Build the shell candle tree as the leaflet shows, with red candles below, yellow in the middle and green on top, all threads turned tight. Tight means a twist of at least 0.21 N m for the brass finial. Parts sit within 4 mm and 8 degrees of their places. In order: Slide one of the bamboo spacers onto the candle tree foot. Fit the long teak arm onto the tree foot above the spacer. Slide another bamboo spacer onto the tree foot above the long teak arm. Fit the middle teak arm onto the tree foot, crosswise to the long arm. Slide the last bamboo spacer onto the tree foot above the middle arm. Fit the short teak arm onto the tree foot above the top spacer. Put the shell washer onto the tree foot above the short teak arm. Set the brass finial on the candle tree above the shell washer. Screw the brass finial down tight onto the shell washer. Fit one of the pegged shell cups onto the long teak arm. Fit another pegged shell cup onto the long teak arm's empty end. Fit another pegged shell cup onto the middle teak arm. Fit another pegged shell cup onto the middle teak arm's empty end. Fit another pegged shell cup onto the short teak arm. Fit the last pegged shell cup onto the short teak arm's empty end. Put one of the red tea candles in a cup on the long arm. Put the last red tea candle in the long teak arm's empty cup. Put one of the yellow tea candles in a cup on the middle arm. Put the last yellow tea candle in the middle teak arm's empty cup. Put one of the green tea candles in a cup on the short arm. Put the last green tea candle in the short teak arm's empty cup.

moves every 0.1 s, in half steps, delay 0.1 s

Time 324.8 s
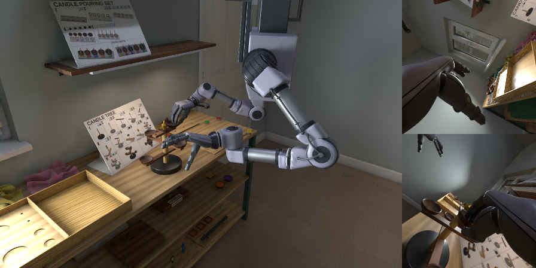C526 R469652601457581459451441436018t515530624i522563625m505563625r489540564l473537558e578644626 L478633479434561457574563475096t515512623i526395624m505394625r484394622l460398603e599613455

Rr500500501l500500501
hold
hold
R504482506t500496500i500504500m500504500
R509464512
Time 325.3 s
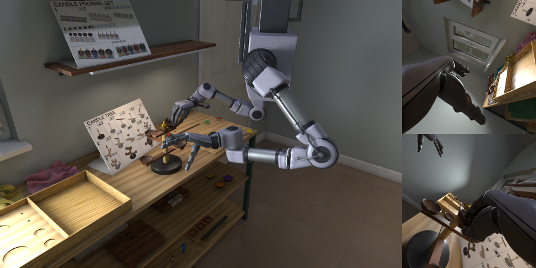C526 R469652601457581459451441436016t515531624i522562625m505563625r489540566l473538560e578644626 L478633479434561457574563475096t515512623i526395624m505394625r484394622l460398603e599613455

R510456530
R504460546502504500500
R494478570504512498500
R485500589506522494500
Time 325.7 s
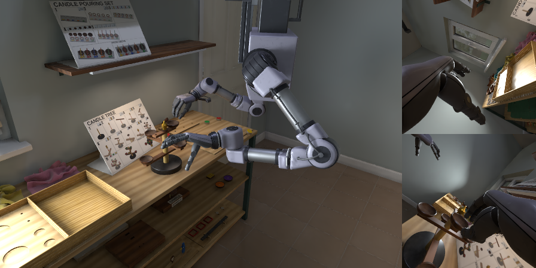C526 R471644607457581460450442436024t515527624i522566625m505567625r489540566l473538560e580641638 L478633479434561457574563475096t515512623i526395624m505394625r484394622l460398603e599613454

R479512597507530490500
R479518595509534489500
R479522589509534489500
R477524589507534488500
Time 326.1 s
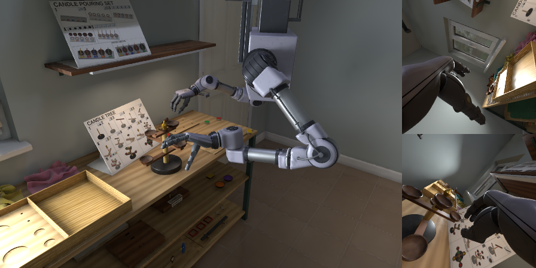C526 R467645627456586473434449445024t515527624i522566625m505567625r489540566l473538560e582634655 L478633479434561457574563475096t515512623i526395624m505394625r484394622l460398603e599613454

R475526591507534488500
R475528591507536488500
R475530589507536486500
R475530589507534486500
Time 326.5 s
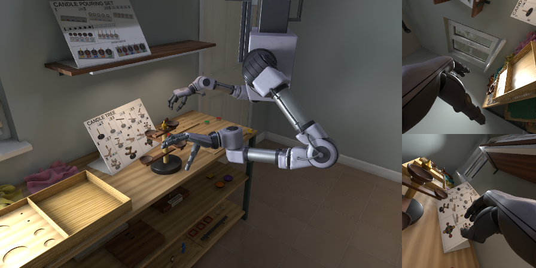C526 R462651647459591488418458461024t515527624i522566625m505567625r489540566l473538560e581631660 L478633479434561457574563475096t515512623i526395624m505394625r484394622l460398603e599613455

R475530589505534486500
R475532591503536486500
R475534587503536486500
R473536588503536486500
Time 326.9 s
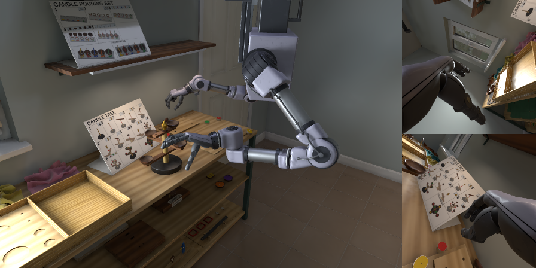C526 R457657667468595500407468482024t515527624i522566625m505567625r489540566l473538560e574631661 L478633479434561457574563475096t515512623i526395624m505394625r484394622l460398603e599613455

R473538590501534484500
R473538590501534484500
R473540590499536484500
R473542586499536486500
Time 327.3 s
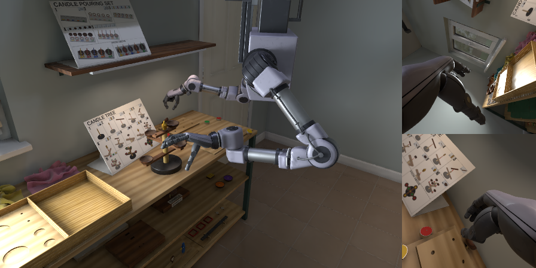C526 R451665687479598506402479506024t515527624i522566625m505567625r489540566l473538560e562632660 L478633479434561457574563475096t515512623i526395624m505394625r484394622l460398603e599613455

R472544584499534486500
R474546581497532486500
R474548577497528488500
R478550567497520490500
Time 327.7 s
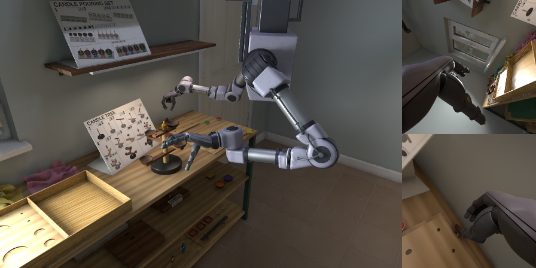C526 R446674706491599507405489531024t515527624i522566625m505567625r489540566l473538560e546629659 L478633478434561456574563475096t515512623i526395624m505394625r484394622l460398603e599613455

R484546547500512494500
R491536524
R496522506
hold
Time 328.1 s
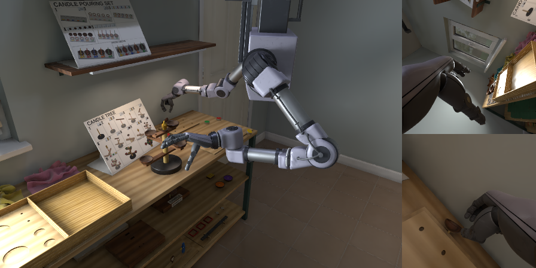C526 R443682717496600507409494540024t515527624i522566625m505567625r489540566l473538560e532623658 L478633479434561457574563475096t515512623i526395624m505394625r484394622l460398603e599613455

hold
hold
R500518492502502502500
R497536486504502506500
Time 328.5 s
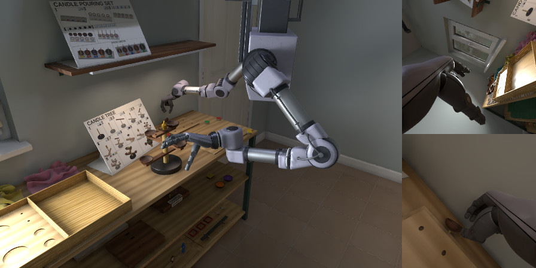C526 R443683717496600507409494540024t515527624i522566625m505567625r489540566l473538560e532623658 L478633479434561457574563475096t515512623i526395624m505394625r484394622l460398603e599613455

R497550484504502508500
R497556490504502506500
R496548496
R496532500
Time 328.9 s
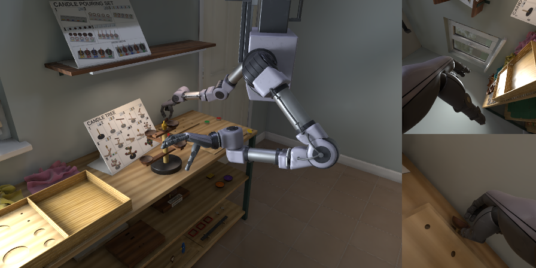C526 R442693715492599510410489541024t515527624i522566625m505567625r489540566l473538560e530625654 L478633478434561456574562475096t515512623i526395624m505394625r484394622l460398603e599613455

R498518502
hold
R500500500
hold
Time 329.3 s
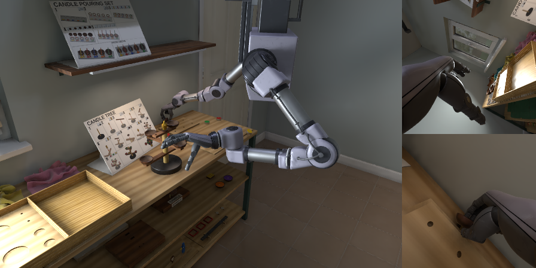C526 R442698715492599510410488541024t515527624i522566625m505567625r489540566l473538560e526623653 L478633479434561457574563475096t515512623i526395624m505394625r484394622l460398603e599613455

Rt500502500i500498500m500499500
Rt500505500i500495500m500496500
hold
Rt500504500i500495500m500496500
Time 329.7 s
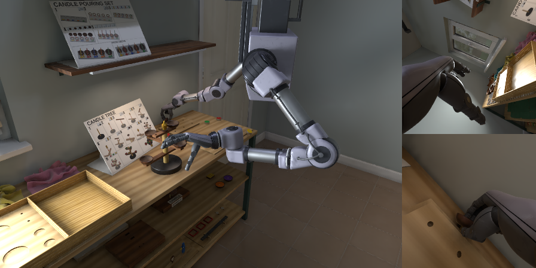C526 R442698715492599510410488541019t515530624i522563625m505565625r489540566l473538560e526623653 L478633479434561457574563475096t515512623i526395624m505394625r484394622l460398603e599613455

Rt500504500i500495500m500496500
Rt500504500i500495500m500496500
Rt500504500i499495500m500496500
Rt500504500i499495500m500495500
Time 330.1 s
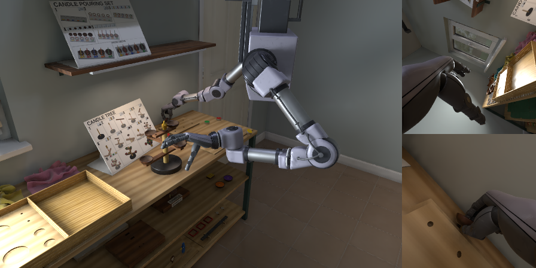C526 R442698715492599510410488541009t515535624i521557626m505560625r489540566l473538560e526623653 L478633479434561457574563475096t515512623i526395624m505394625r484394622l460398603e599613455

Rt500504500i499494500
Rt500504500m500495500
Rt500499500i500498499m500495500
Rt501506498i500495498m500498499
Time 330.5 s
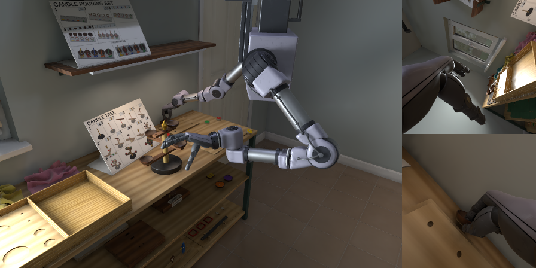C526 R442698715492599510410488541002t515537625i521553626m505555626r489540566l473538560e526623653 L478633479434561457574563475096t515512623i526395624m505394625r484394622l460398603e599613455

Rt502519493i499490496m500494496r500500498l500500498
Rt504531486i499485494m500490493r500500497
R500498500t505532484i499483492m500487492l500500497
R500488500i499482492r500500497
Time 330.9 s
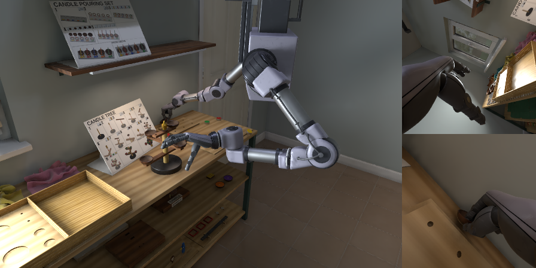C526 R442698715492599510410488541000t514540624i521552626m505553624r489540564l473538558e526623653 L478633479434561457574563475096t515512623i526395624m505394625r484394622l460398603e599613455

R502478498t505530485r500500497l500500498
R508472496m500488494l500500498
R510472491r500500497l500500498
R508484494
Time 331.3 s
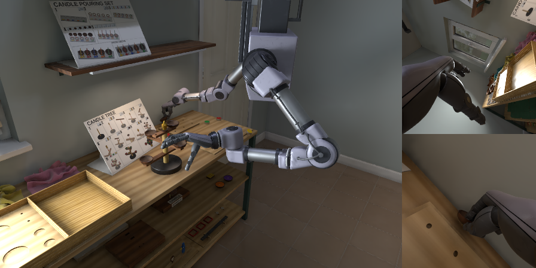C526 R443693714492599511410488541000t514540624i521552626m505553624r489540561l473538555e531625654 L478633479434561457574562475096t515512623i526395624m505394625r484394622l460398603e599613455

Rm500488493r500501497l500501498
hold
hold
Ri498481491r500501498l500501498
hold
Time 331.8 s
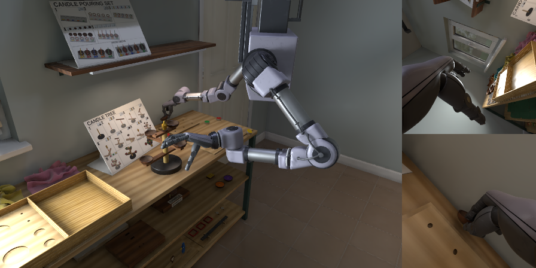C526 R443691713492599510410488541000t514540624i521552626m505553624r488541557l473539553e534627654 L478633479434561457574563475096t515512623i526395624m505394625r484394622l460398603e599613455

R500488498500500502500
R502470494
R509450481502500506500
R514430465503502514500
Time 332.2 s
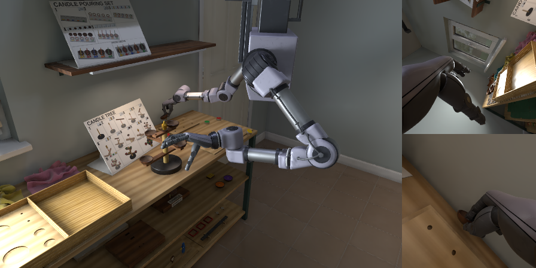C526 R443687712491599511410487541000t514540624i521552626m505553624r488542556l472539551e536628654 L478633479434561457574563475096t515512623i526395624m505394625r484394622l460398603e599613455

R521418451503504522500
R525414443503504526500
R525414439501504526500
R525414435501504526500
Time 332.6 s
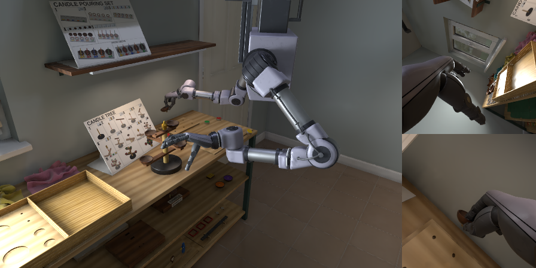C526 R448669702476596514414472543000t514540624i521552626m505553624r488542556l472539551e553634654 L478633479434561457574562475096t515512623i526395624m505394625r484394622l460398603e599613455

R525418435503504526500
R526418432503504526500
R526420432503504526500
R526420431503504526500
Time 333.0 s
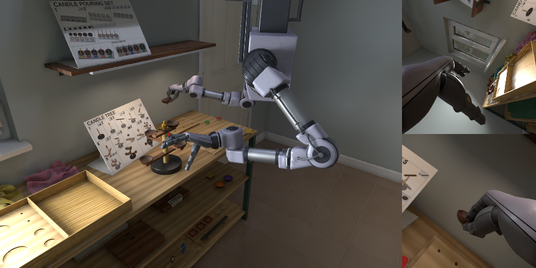C526 R453651688458589518423455545000t514540624i521552626m505553624r488542556l472539551e568637652 L478633479434561457574562475096t515512623i526395624m505394625r484394622l460398603e599613455

R524424433505502524500
R524426433505502524500
R521438443503502518500
R514454459501502510500
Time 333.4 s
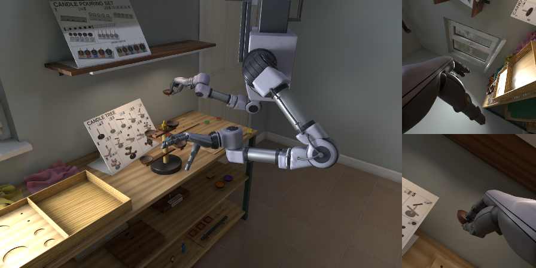C526 R457634674444580522433441545000t514540624i521552626m505553624r488542556l472539551e575640642 L478633479434561456574562475096t515512623i526395624m505394625r484394622l460398603e599613455

R509470476
R503486490
hold
hold
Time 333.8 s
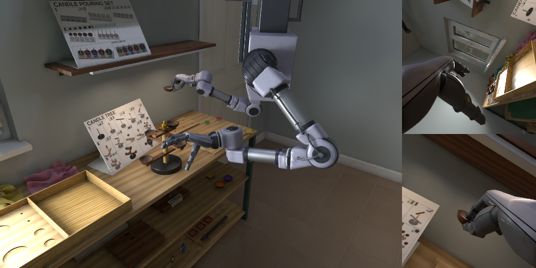C526 R459629669442578523435439545000t514540624i521552626m505553624r488542556l472539551e575643636 L478633479434561456574563475096t515512623i526395624m505394625r484394622l460398603e599613455

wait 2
Rt506530485m500489494r500501500l500501499 B500506500
B500515500
B499527500
B499537500
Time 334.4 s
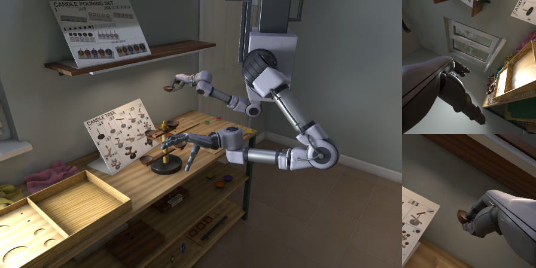C526 R459629667442578523435439545000t514540624i521552626m505553624r488543556l472540551e575642633 L478633477434561457574563475096t515512623i526395624m505394625r484394622l460398603e599613452

B499546500
B500553500
B500559500
B499564500
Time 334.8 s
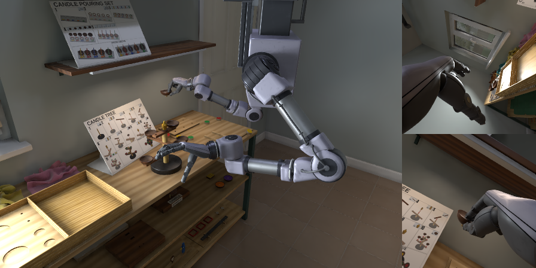C526 R456629648442578523435439545000t514540624i521552626m505553624r488543556l472540550e572642615 L475633457434561456574563475096t515512623i526395624m505394625r484394622l460398603e596613433

B499567500
B499567500
B499566500
B499564500
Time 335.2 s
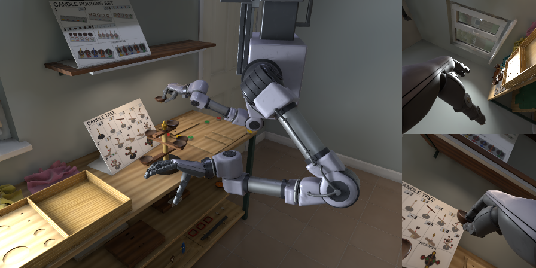C526 R452629620442578523435439545000t514540624i521552626m505553624r488543556l472540550e568643586 L471633429434561456574563475096t515512623i526395624m505394625r484394622l460398603e592613405

B499558500
B499552500
B499546500
B499537500
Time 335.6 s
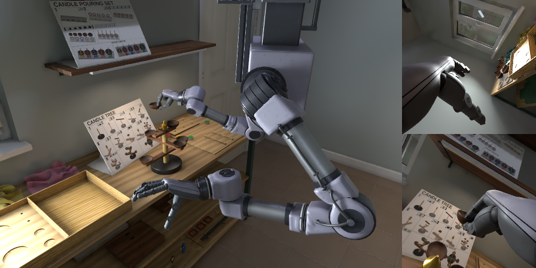C526 R448629594442578523435439545000t514540624i521552626m505553624r488543556l472540550e564643561 L468633404434561457574563475096t515512623i526395624m505394625r484394622l460398603e589613380

B500527500
B500515500
hold
hold
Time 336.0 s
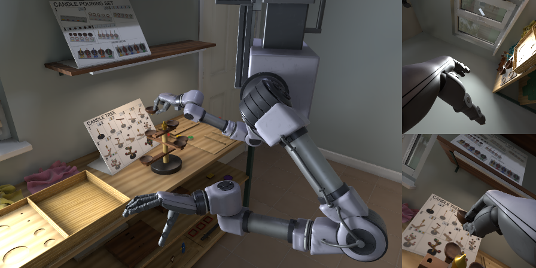C526 R446629582442578523435439545000t514540624i521552626m505553624r488543556l472540550e562643548 L466633391434561457574563475096t515512623i526395624m505394625r484394622l460398603e587613367

hold
hold
hold
hold
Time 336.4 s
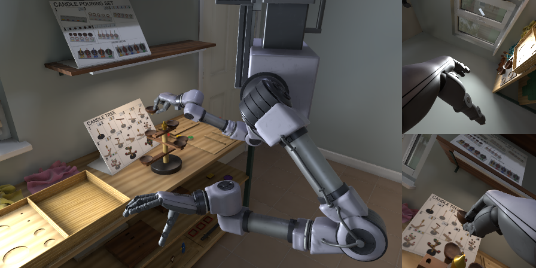C526 R447629582442578523435439545000t514540624i521552626m505553624r488543556l472540550e563642549 L466633391434561457574563475096t515512623i526395624m505394625r484394622l460398603e587613368

R505508486
R512518467
R517534451
R521548445
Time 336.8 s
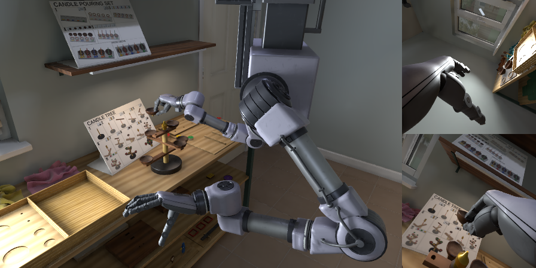C526 R448631579442578523435439545000t514540624i521552626m505553624r488543556l472540550e563644543 L466633391434561456574563475096t515512623i526395624m505394625r484394622l460398603e587613368

R517558451
R512560465
R507550482i498480491m500490495
R504534494
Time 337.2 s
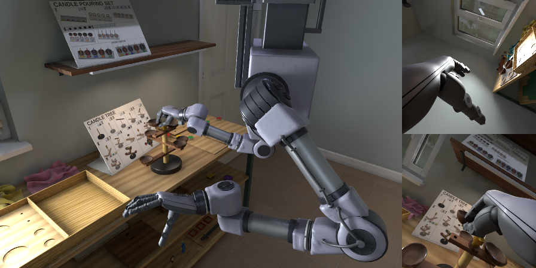C526 R451642569442578523435439545000t515540624i521552626m505553624r488543556l472540550e569645525 L466633391434561456574562475096t515512623i526395624m505394625r484394622l460398603e587613368

R500516498
R500506500
hold
hold
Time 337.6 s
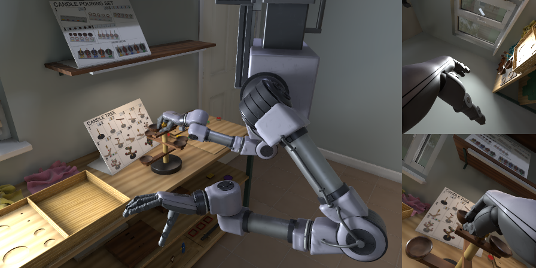C526 R452647568442578523435439545000t514540624i521552626m505553624r488543556l472540550e571645524 L466633391434561456574563475096t515512623i526395624m505394625r484394622l460398603e587613367

hold
hold
R498498502
R498498504
hold
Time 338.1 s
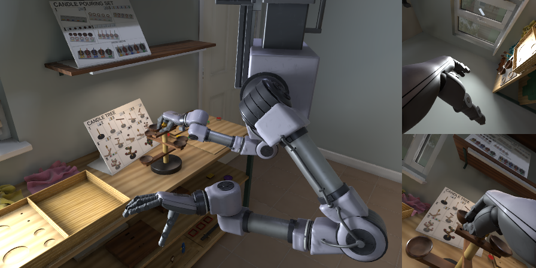C526 R452647568442578523435439545000t514540624i521552626m505553624r488543556l472540550e571645524 L466633391434561457574562475096t515512623i526395624m505394625r484394622l460398603e587613367

hold
hold
R502510500498500500500
R504518502494500500500
R504520502
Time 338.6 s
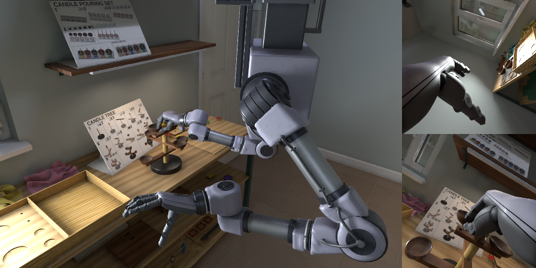C526 R452648568442578522435439545000t514540624i521552626m505553624r488543556l472540550e571645525 L466633391434561457574563475096t515512623i526395624m505394625r484394622l460398603e587613367

R500514500
R498514500
R500512500
R500506500
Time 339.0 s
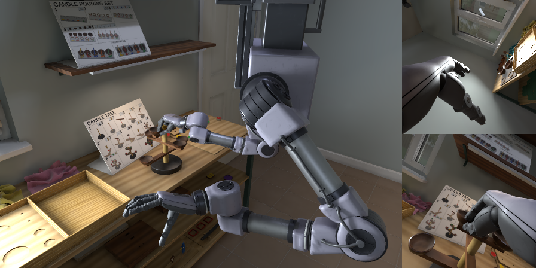C526 R452651568442579521435440547000t514540624i521552626m505553624r488543556l472540550e572644526 L466633391434561457574563475096t515512623i526395624m505394625r484394622l460398603e587613367

hold
hold
hold
Rt505524490i499485493m500493497
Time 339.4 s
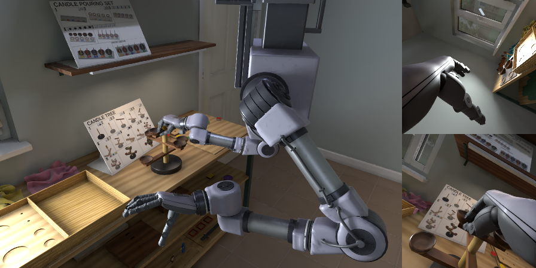C526 R452652568442579521435440547000t514540624i521552626m505553624r488543556l472540550e572644526 L466633391434561457574563475096t515512623i526395624m505394625r484394622l460398603e587613367

R500500500t501508497i500495498m500497499
Rt500499500i500501500m500501500
hold
Ri500501500m500501500
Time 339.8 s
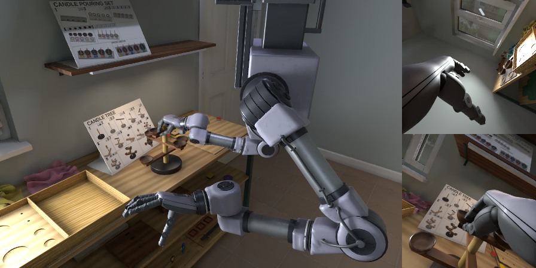C526 R452652568442579521435440547000t514538624i521552626m505554625r488543556l472540550e572644526 L466633391434561457574563475096t515512623i526395624m505394625r484394622l460398603e587613367

Rt500500499m500501500
Rt500498500i500503500m500503500
Rt500494500i501508499m500508500r500499503l500499503
Rt501493500i501513500m500508500r500499505l500499504
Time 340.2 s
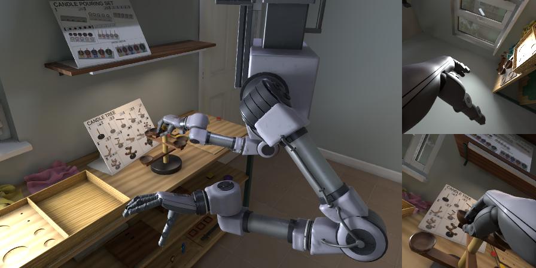C526 R452652568442579521435440547003t514536624i521554626m505556625r488543556l472540550e572644526 L466633391434561457574563475096t515512623i526395624m505394625r484394622l460398603e587613367

Rt501495500i501507499m500505500r500499505l500499504
Rt501499500i500502500m500501501r500499506l500499505
Rr500499505l500499504
Rr500499504l500499504
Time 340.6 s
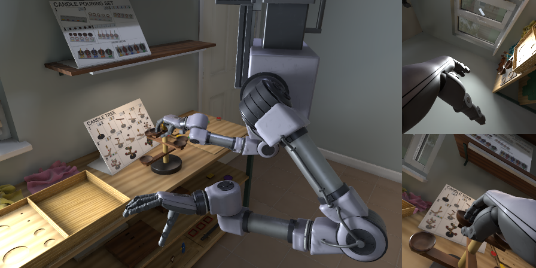C526 R452652568442579521435440547018t515530624i522564625m505563625r488541562l473539555e572644526 L466633391434561457574563475096t515512623i526395624m505394625r484394622l460398603e587613367

hold
hold
R506486498
R512470497r500500501
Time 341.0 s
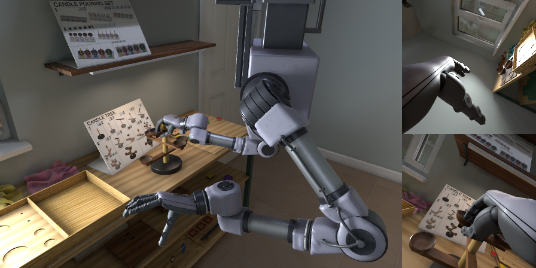C526 R452652568442579521435440547016t515531624i522563625m505562626r489540565l473538559e572644526 L466633391434561457574563475096t515512623i526395624m505394625r484394622l460398603e587613367

R512466495
R510472495
R506484498
hold
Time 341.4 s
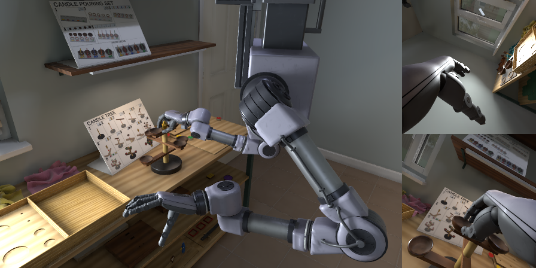C526 R454646567442579520435440547016t515531624i522563625m505562626r489540566l473538559e573644524 L466633391434561457574563475096t515512623i526395624m505394625r484394622l460398603e587613367

hold
R500498500
hold
R500500500
Rt500496501i501506501m500497497
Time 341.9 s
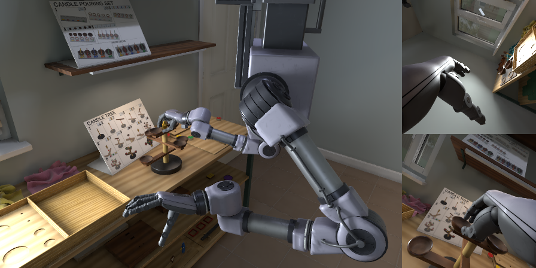C526 R455645567442579521435440547016t515531624i522563625m505562626r489540566l473538559e573644524 L466633391434561457574563475096t515512623i526395624m505394625r484394622l460398603e587613367

Rt499483503i502520503m500486485
Rt500468502i503530502m500480466
Rt500463498i503534498m500487459
Rt500472496i502523496m500495469
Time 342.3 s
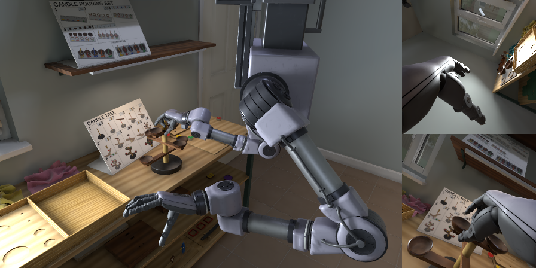C526 R455645567442579521435440547042t515508627i524587628m505544601r489540566l473538559e573644524 L466633391434561457574563475096t515512623i526395624m505394625r484394622l460398603e587613367

Ri501512497m500499485
Rt500494498m500499494
Rm500501495
Rt501505501i500497501
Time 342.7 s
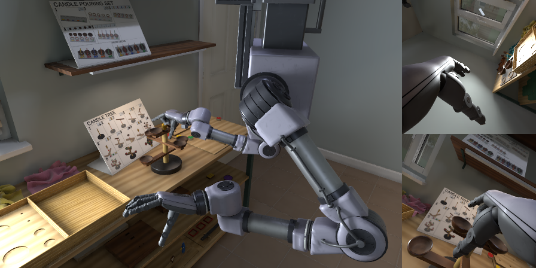C526 R455645567442579521435440547071t515488623i526605625m505542577r489540566l473538559e573644524 L466633391434561457574563475096t515512623i526395624m505394625r484394622l460398603e587613367

R505490512t500507502i499496501m500501498
R511478525498502498500i499495501
R523468549495504490500t500504501i500498501
R532464568493504480500t500508501i500495501m500500499r500500499
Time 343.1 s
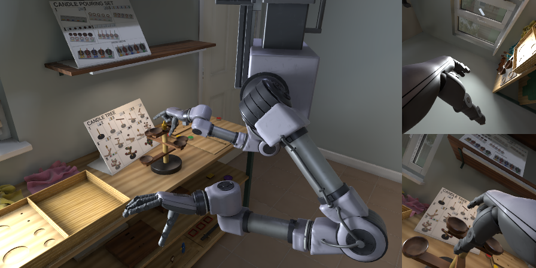C526 R456642571443580520435441548063t515494625i525600626m505544574r489540566l473538559e574644529 L466633391434561457574563475096t515512623i526395624m505394625r484394622l460398603e587613367

R538472580491506474500t500500499i500499500m500499500r500499500
R538488582491508472500t500502501i500496501r500500499
R538508580491508472500t500496499i500501499m500500501r500500501
R536526582490508470500
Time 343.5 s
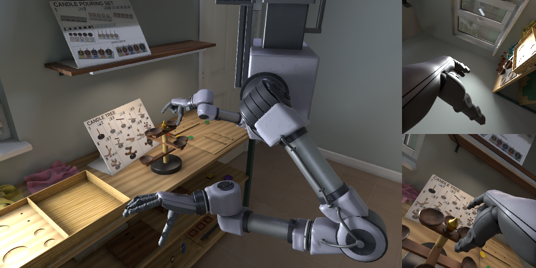C526 R465639588459590516428458555058t515497625i525597627m505543574r489540566l473538559e580633564 L466633391434561457574563475096t515512623i526395624m505394625r484394622l460398603e587613367

R534544580488508471500t500498499i500502499
R532562574486508471500
R527572561486508471500t500499500r500500499
R523584553486508471500
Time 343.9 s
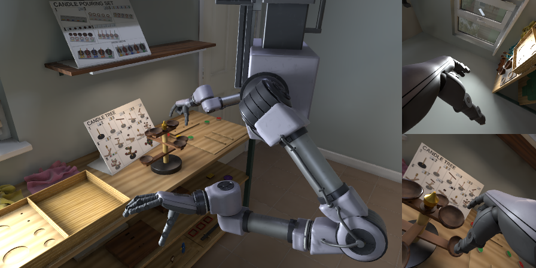C526 R473650604481598509424479562061t515495624i525598626m505544575r489540567l473538559e583604595 L466633392434561457574563475096t515512623i526395624m505394625r484394622l460398603e587613367

R516586539489508475500
R509582528491506478500
R505566514493504484500
R502544506
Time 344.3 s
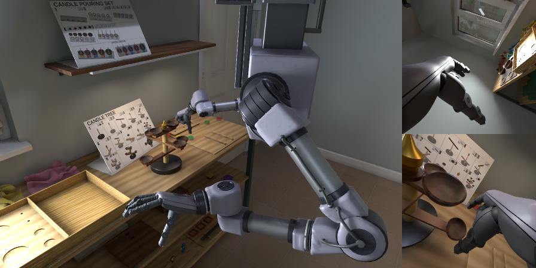C526 R477668611498600501425498567062t515494624i525599626m505544575r489540566l473538559e579615588 L466633391434561456574562475096t515512623i526395624m505394625r484394622l460398603e587613368

R502524502
R502510500500500500500
hold
hold
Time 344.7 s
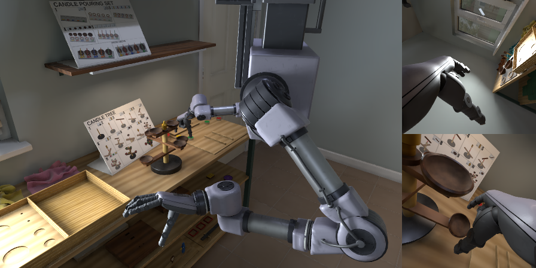C526 R477673612500600500426500567062t515494624i525599626m505544575r489540566l473538559e577620584 L466633391434561456574563475096t515512623i526395624m505394625r484394622l460398603e587613368

hold
R500516500
R500532500
R500540498
R502538498
